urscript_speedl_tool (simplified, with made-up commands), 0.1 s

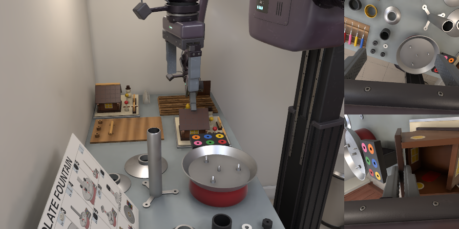R 80 540 1171, 4 70 -71, -4 71 70, 7. L 20 239 688, 0 100 0, -36 0 93, 110. Base. Camera 665, 0 43 90, 100 0 0

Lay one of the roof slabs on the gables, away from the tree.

right: speedl(in_tool([0.000, 0.000, 0.000, 0.00, 0.00, 0.00]), a=5)
right: rq_move(211)
left: speedl(in_tool([0.000, 0.000, 0.000, 0.00, 0.00, 0.00]), a=5)
left: rq_move(0)
set_base([0.000, 0.000, 0.00])
